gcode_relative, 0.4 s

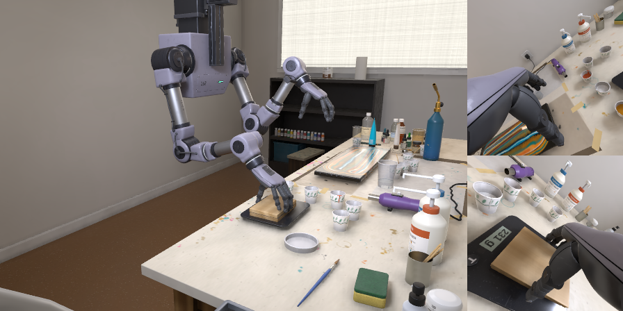R 517 -255 43, 2 1 -100, 100 2 2, 96, tips 15 -13 123, 26 103 124, 5 102 125, -16 102 121, -37 90 109. L 510 97 288, 0 0 -100, -100 0 0, 96, tips 15 12 123, 26 -105 124, 5 -106 125, -16 -106 122, -40 -102 103. Base. Camera 1033 -1274 510, -53 81 -26, 83 55 -1

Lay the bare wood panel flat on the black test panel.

T1 G91 G1 X-0.5 Y-0.4 Z11.1 A-0.2 B-0.2 C0.0 S95.9
T1 M100 (thumb) -0.1 -7.9 -4.4
T1 M100 (index) 1.2 9.7 -4.1
T1 M100 (middle) 0.0 9.8 -3.1
T1 M100 (ring) -1.2 8.9 -3.6
T1 M100 (little) -1.5 8.5 -4.7
